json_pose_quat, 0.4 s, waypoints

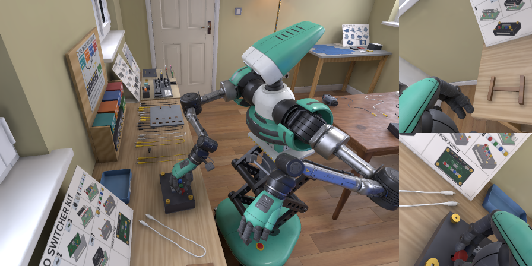R 511 86 81, 0 1 -100, 99 -13 0, 9, tips 15 34 124, 24 57 125, 7 58 125, -10 43 56, -22 42 51. L 420 432 205, 1 0 -100, -92 -39 -1, 25, tips 15 -27 125, 24 -67 126, 6 -67 126, -10 -41 66, -21 -39 60. Base. Camera 713 768 805, -31 -78 -54, -93 37 1
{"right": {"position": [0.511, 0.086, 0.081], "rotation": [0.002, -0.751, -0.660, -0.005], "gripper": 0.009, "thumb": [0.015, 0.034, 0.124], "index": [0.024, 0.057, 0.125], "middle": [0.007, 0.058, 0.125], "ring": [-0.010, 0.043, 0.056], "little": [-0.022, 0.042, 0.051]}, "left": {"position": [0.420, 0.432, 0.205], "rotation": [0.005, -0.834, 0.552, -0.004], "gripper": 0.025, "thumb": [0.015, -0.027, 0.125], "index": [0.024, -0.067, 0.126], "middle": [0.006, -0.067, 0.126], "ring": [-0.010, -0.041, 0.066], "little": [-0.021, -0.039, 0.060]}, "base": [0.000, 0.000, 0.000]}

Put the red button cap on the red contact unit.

{"right": {"position": [0.512, 0.087, 0.074], "rotation": [0.004, -0.752, -0.660, -0.005], "gripper": 0.000, "thumb": [0.016, 0.052, 0.118], "index": [0.022, 0.049, 0.122], "middle": [0.006, 0.048, 0.120], "little": [-0.021, 0.041, 0.051]}, "left": {"thumb": [0.014, -0.027, 0.124], "ring": [-0.010, -0.041, 0.065]}}
